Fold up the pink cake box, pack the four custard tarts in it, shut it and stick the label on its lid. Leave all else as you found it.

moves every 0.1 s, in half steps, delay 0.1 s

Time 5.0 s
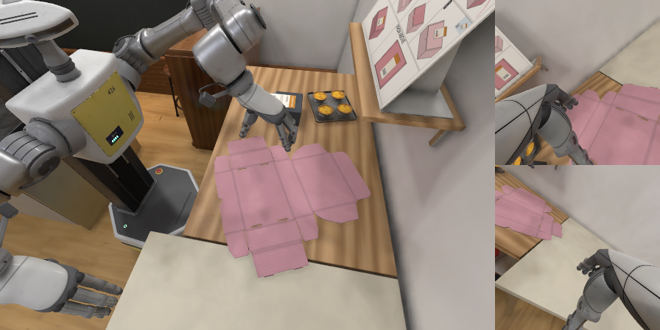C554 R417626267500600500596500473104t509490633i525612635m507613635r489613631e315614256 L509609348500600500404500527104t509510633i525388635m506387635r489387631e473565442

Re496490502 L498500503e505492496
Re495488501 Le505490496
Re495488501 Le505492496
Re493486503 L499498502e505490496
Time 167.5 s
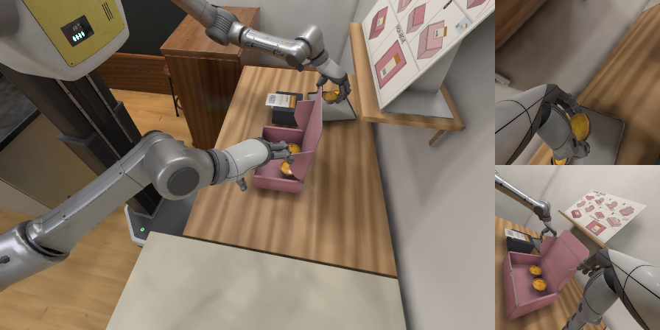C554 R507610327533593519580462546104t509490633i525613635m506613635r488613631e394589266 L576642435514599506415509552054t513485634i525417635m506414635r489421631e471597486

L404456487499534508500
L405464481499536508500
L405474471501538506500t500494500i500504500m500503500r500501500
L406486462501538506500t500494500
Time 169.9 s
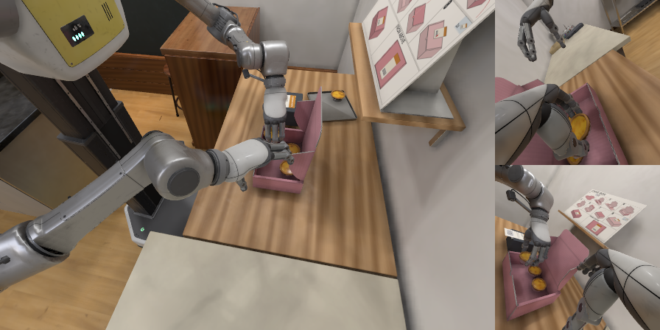C554 R507610327533593519580462546104t509490633i525613635m506613635r488613631e394589266 L517639381507600500500500600050t513484634i525419636m507416635r489423631e474597483

L501560508t499494500
L501556508t499494499
L499548506t499494499
L499536504t499494499
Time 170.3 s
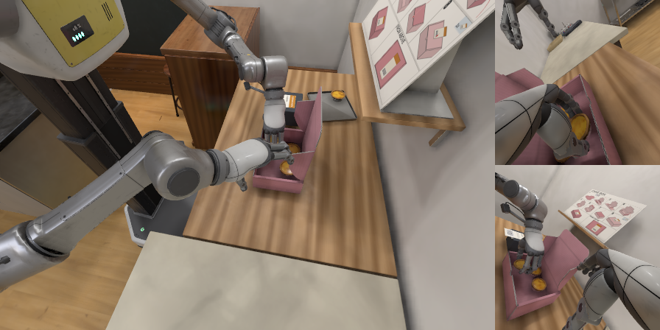C554 R507610327533593519580462546104t509490633i525613635m506613635r488613631e394589266 L517651383507600500501500600050t513484634i525419636m507416635r489423631e471600482

L499530504t498494499
L501522504t498494499
Lt498494500
Lt498494500
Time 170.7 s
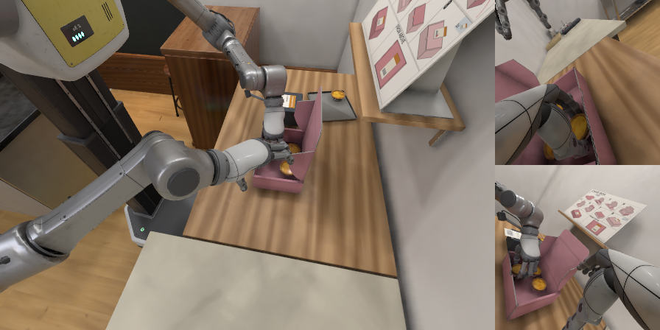C554 R507610327533593519580462546104t509490633i525613635m506613635r488613631e394589266 L518657383507600500500500600050t513483634i525419636m507416635r489423631e470601481

Lt498494500
Lt498494499
Lt498494499
Lt498494499
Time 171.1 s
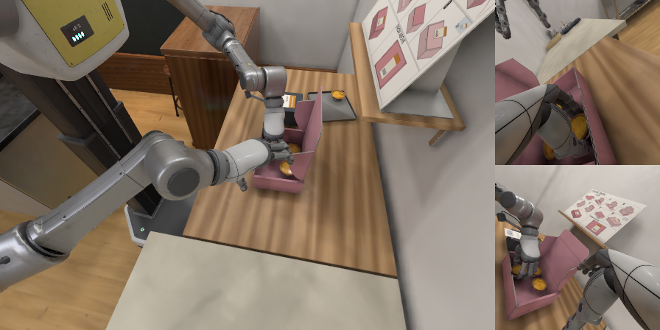C554 R507610327533593519580462546104t509490633i525613635m506613635r488613631e394589266 L518657383507600500500500600050t513483634i525419636m507416635r489423631e469601481

L498500502t498494499
Lt498494499
Lt498494499
Lt498494499
Lt498494499
Lt498496500m500502500
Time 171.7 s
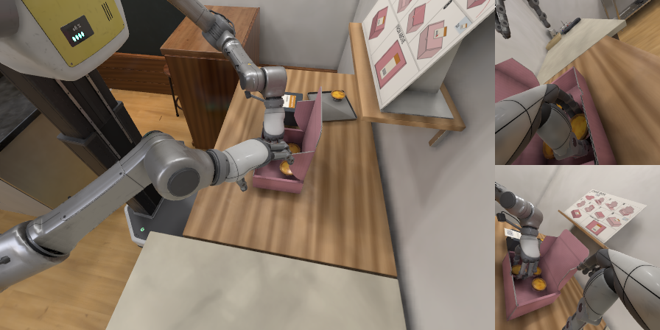C554 R507610327533593519580462546104t509490633i525613635m506613635r488613631e394589266 L518657383507600500500500600049t513483634i525419636m507416635r489423631e469601481

Lt499499500i500501500m500501500
Lt500501500i500499500m500499500
Lr500499500
Li500499500m500499500r500498500
Lt500501500i500499500m500499500r500498500
Lt500503500i500497500m500497500r500496500
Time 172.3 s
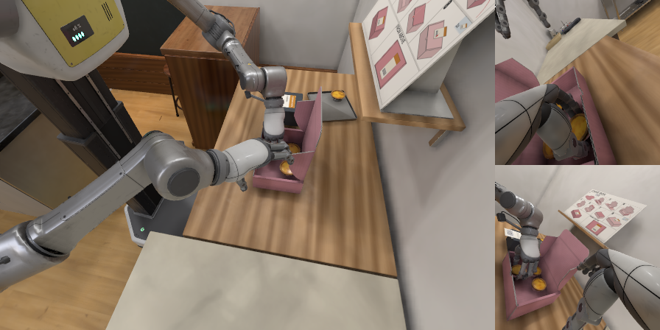C554 R507610327533593519580462546104t509490633i525613635m506613635r488613631e394589266 L518657383507600500500500600053t513485634i525418636m507415636r489422631e469601481

Lt499507500i500492500m500494500r500491500
Li500491500m500493500r500487500
Lt500503500m500496500
Lr500494500
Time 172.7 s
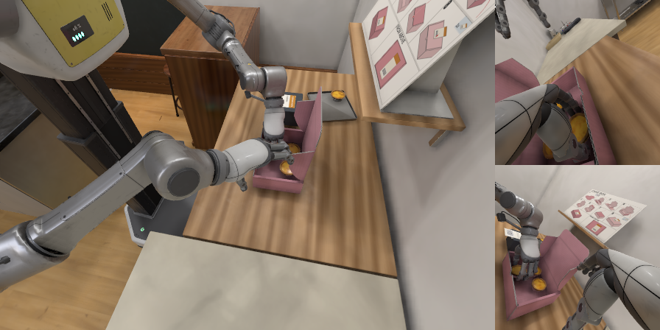C554 R507610327533593519580462546104t509490633i525613635m506613635r488613631e394589266 L518657383507600500500500600066t512491634i525409636m507408636r489411631e469601481

Lt500499500
L500494502
L498472498
L495446497
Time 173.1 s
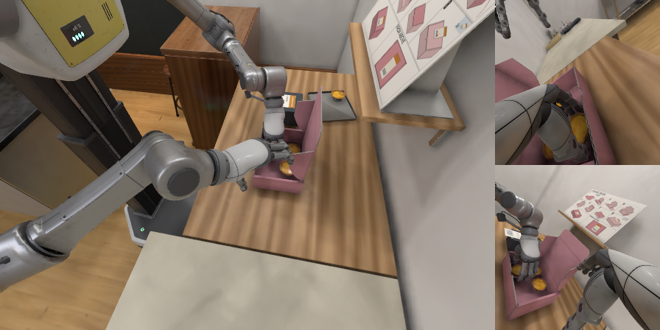C554 R507610327533593519580462546104t509490633i525613635m506613635r488613631e394589266 L518657383507600500500500600067t512491634i525408636m507408636r489407631e470601481

L494422501500498500500
L494414513500496500500
L499428547500490500500
L503452585500482498500e476488568
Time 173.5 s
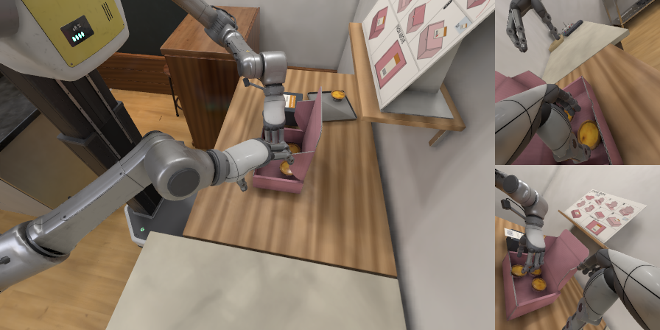C554 R507610327533593519580462546104t509490633i525613635m506613635r488613631e394589266 L517641384508600500498500600067t512491634i525408636m507408636r489407631e472596487

L507466604500476498500
L510472608502476498500
L522476606501476496500
L533480602499474496500
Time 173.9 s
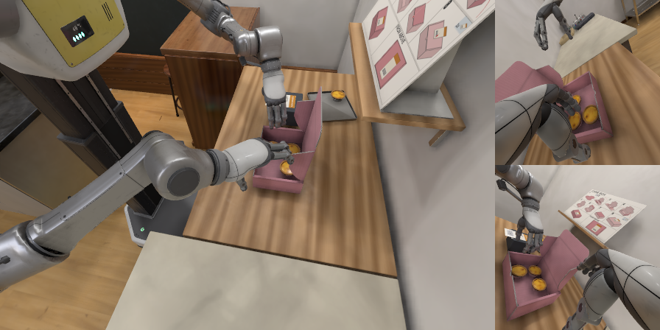C554 R507610327533593519580462546104t509490633i525613635m506613635r488613631e394589266 L519634405510600502482500598067t512491634i525408636m507408636r489407631e464593504

L550488594500472498500
L563494586500472498500
L572498580499472496500
L576498580499472496500
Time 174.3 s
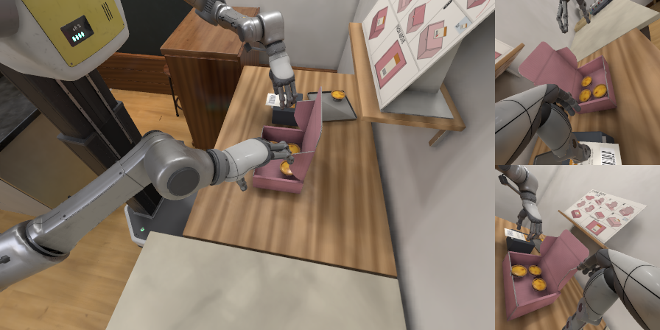C554 R507610327533593519580462546104t509490633i525613635m506613635r488613631e394589266 L529632422511599503466501594067t512491634i525408636m507408636r489407631e460589511

L574498580499470496500e497496507
L574498580499470496500
L573500578501472496500
L575500576501472494500
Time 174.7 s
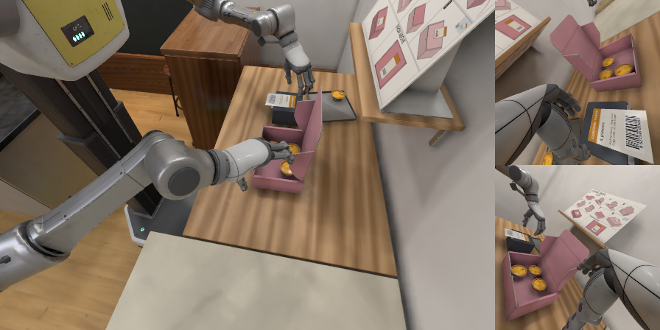C554 R507610327533593519580462546104t509490633i525613635m506613635r488613631e394589266 L545632439512599504447503585067t512491634i525408636m507408636r489407631e459587514

L580506569499470492500
L585512562496468491500
L588526545496468489500
L593536528495468485500
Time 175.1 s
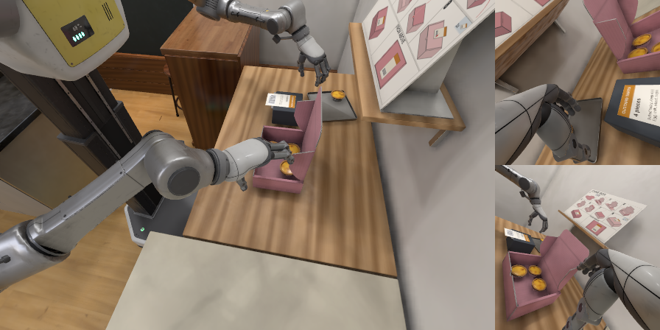C554 R507610327533593519580462546104t509490633i525613635m506613635r488613631e394589266 L562633453515599505431507572067t512491634i525408636m507408636r489407631e461587513

L592546516493468483500
L594546511493468483500
L589546508495470483500
L578540506495474483500
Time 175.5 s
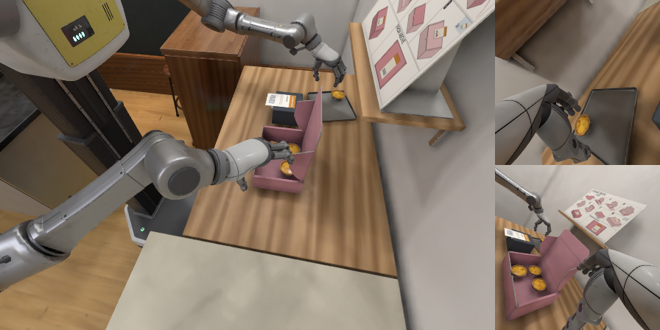C554 R507610327533593519580462546104t509490633i525613635m506613635r488613631e394589266 L584643459524597504416519551067t512491634i525408636m507408636r489407631e469595495

L545526502498484488500
hold
hold
hold
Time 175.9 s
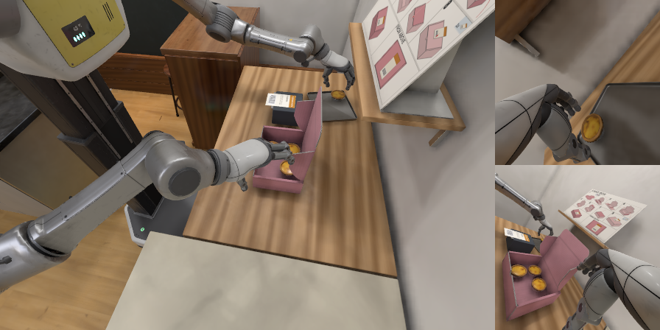C554 R507610327533593519580462546104t509490633i525613635m506613635r488613631e394589266 L593648460529596505413524542067t512491634i525408636m507408636r489407631e471596488

hold
hold
L499498496
L499498496
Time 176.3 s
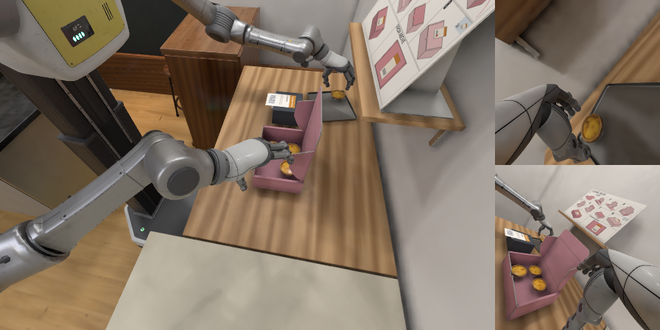C554 R507610327533593519580462546104t509490633i525613635m506613635r488613631e394589266 L593648460529595505413525542067t512491634i525408636m507408636r489407631e471597488

hold
hold
L504510489502500510500t500501500i499498500m500498500r500498500
L511524480502500522500t499504500i499496500m500495500r500495500
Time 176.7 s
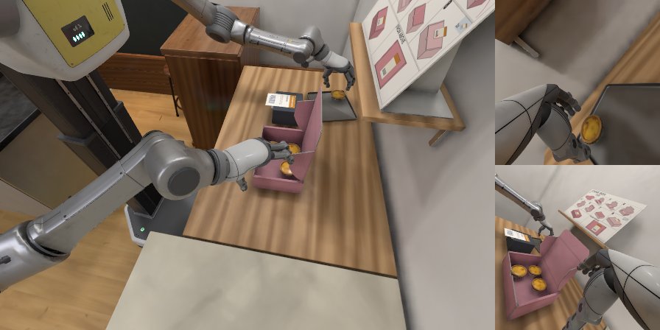C554 R507610327533593519580462546104t509490633i525613635m506613635r488613631e394589266 L593648459529596505413524542067t512491634i525408636m507408636r489407631e473596487

L513528481502500524500i500496500r500496500
L508528488504500522500
L501526496503500518500
L498520498503500516500
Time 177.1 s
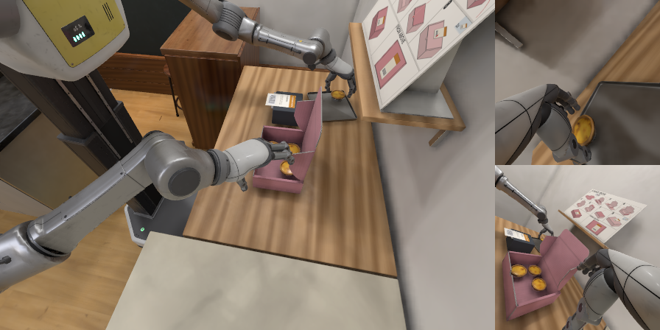C554 R508610327533593519580462546104t509490633i525613635m506613635r488613631e394589266 L595655456513599507410509543075t511494634i525404636m507403636r489403631e482590479

L496512501
hold
hold
hold
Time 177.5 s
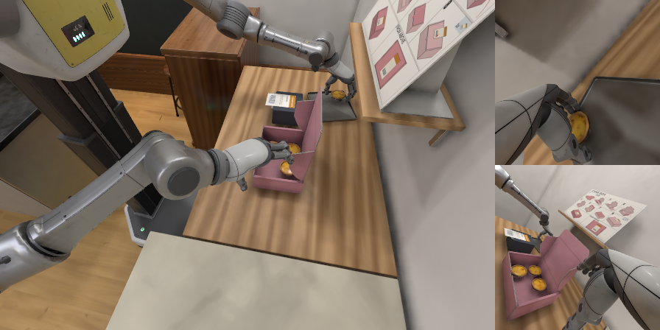C554 R507610327533593519580462546104t509490633i525613635m506613635r488613631e394589266 L595657456508599508410504543075t511494634i525404636m507403636r489403631e484588477

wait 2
L494496501
hold
L496496503
hold
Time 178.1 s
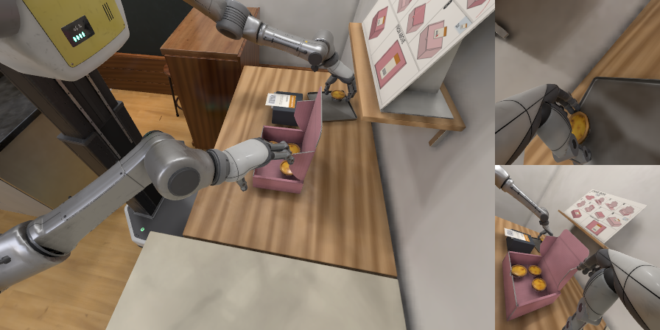C554 R507610327533593519580462546104t509490633i525613635m506613635r488613631e394589266 L594657456508599508410504543075t511494634i525404636m507403636r489403631e484589478

hold
Lt500498500m500502500r500502500
Lt501494500i500504500m500505500r500505500
Lr500505500
Lt501495500m500505500r500505500
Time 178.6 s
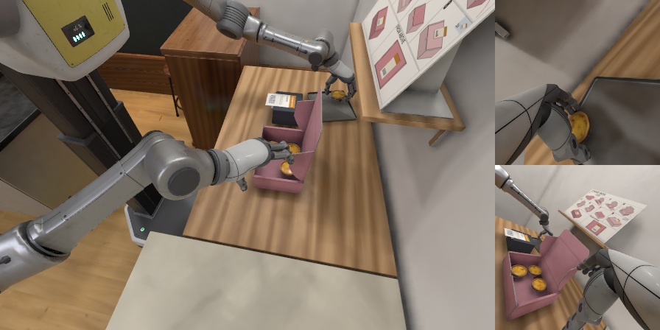C554 R507610327533593519580462546104t509490633i525613635m506613635r488613631e394589266 L594657456508599508410504543069t512491634i525406636m507406636r489406631e484589478

Lt501496500i500504500m500505500r500505500
Lt501496501i500504500m500505500r500505500
Lt501496501i500504500m500505500r500505500
Lt500501500i500504500m500500499r500505500
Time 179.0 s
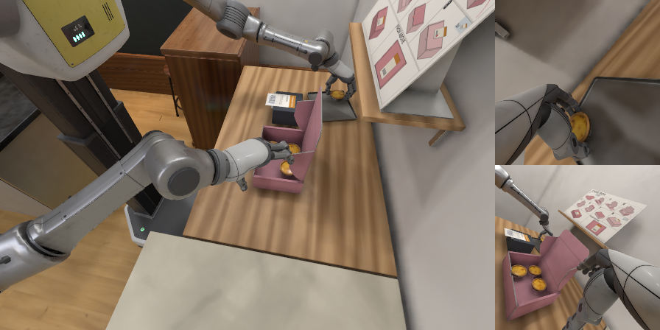C554 R507610327533593519580462546104t509490633i525613635m506613635r488613631e394589266 L594657456508599508410504543059t512487634i525411636m507411636r489413631e484589478

Li500505500r500505500
Li500505500r500505500
Li500505500r500505500
Lt500498500i500501500r500501500
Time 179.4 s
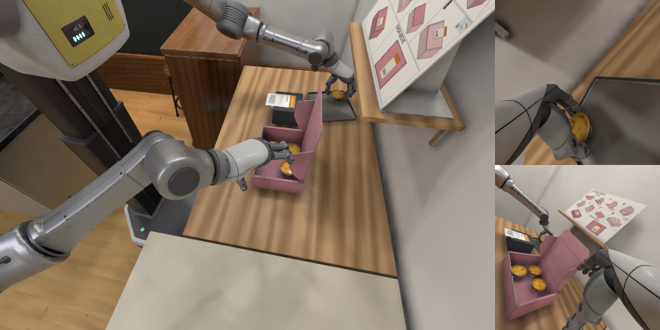C554 R507610327533593519580462546104t509490633i525613635m506613635r488613631e394589266 L594657456508599508410504543059t512489634i525416636m507411635r489420631e484589478

Lt500493499i500502499m500501500r500499500
Lt501492499
L496494501i499504499m500502500
L486480503t500495500i499506500m500503500r500501500
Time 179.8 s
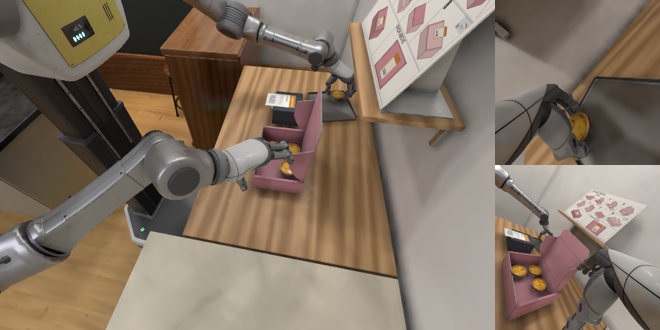C554 R507610327533593519580462546104t509490633i525613635m506613635r488613631e394589266 L594657456508599508410504543056t513485633i525415635m507411635r489419631e484589478

L472462505500500498500t500496500
L450450507499502494500t500495500
L432446508498506490500t500494500m500501500
L419444503499516494500t500494500m500502500r500501500
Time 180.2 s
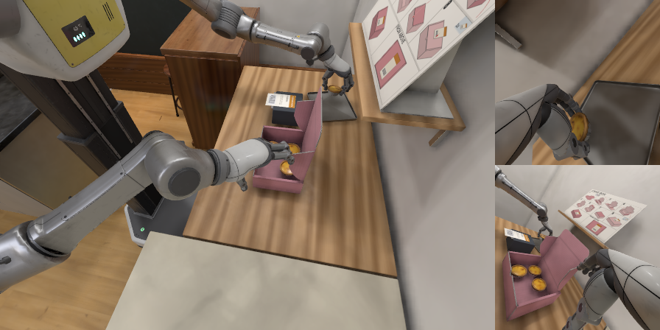C554 R507610327533593519580462546104t509490633i525613635m506613635r488613631e394589266 L586648457512599508411508544053t513485634i525418636m507413635r489420631e473594490

L414442496500526500500t500494500m500503500
L413440490501534504500t500494500i500504500r500502500
L412444486499538506500t499494500r500501500
L411452472499540506500t499494499i500504499
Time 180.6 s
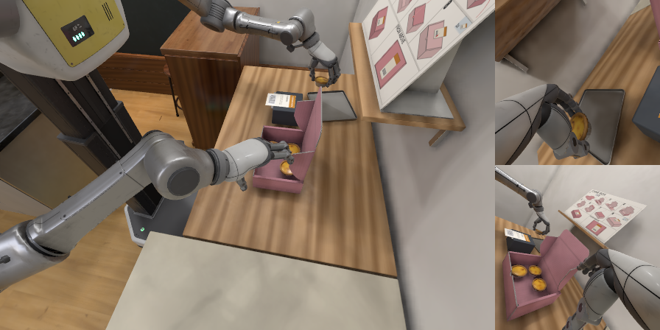C554 R507610327533593519580462546104t509490633i525613635m506613635r488613631e394589266 L568637456513599505422507562052t513484634i525419636m507413635r489421631e463591506

L411464459499538506500t499494499
L412478443501534506500t499494499
L418488430501532506500t499495500
L421496423501530506500t499495500
